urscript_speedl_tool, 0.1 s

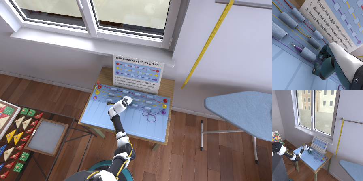R -83 1118 479, 12 99 -3, 23 0 97, 8, tips 17 30 107, 18 64 107, 6 43 74, -10 40 66, -22 39 59. Base. Camera 1118, -1 88 48, 100 1 0

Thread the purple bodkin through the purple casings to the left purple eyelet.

speedl(in_tool([-0.103, -0.013, 0.014, 0.02, 0.00, 0.15]), a=5)
rq_move(233)
set_thumb([0.000, 0.000, 0.000])
set_index([0.000, 0.000, 0.000])
set_middle([0.000, 0.000, 0.000])
set_ring([0.000, 0.000, 0.000])
set_little([0.000, 0.000, 0.000])
set_base([0.000, 0.000, 0.15])
